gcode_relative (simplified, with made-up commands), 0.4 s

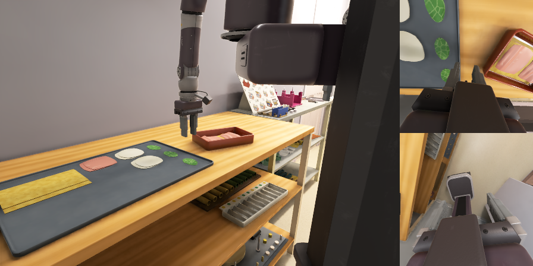R 321 -139 1098, 0 0 -100, 0 -100 0, 94. L 420 350 941, 0 -1 -100, 67 -74 1, 32. Base. Camera -437 267 1195, 96 5 -29, 5 -100 2

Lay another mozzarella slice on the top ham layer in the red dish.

T1 G91 G1 X-0.1 Y0.4 Z0.1
T2 G91 G1 X-63.1 Y67.3 Z-5.8 A0.3 B0.0 C5.7 S31.6
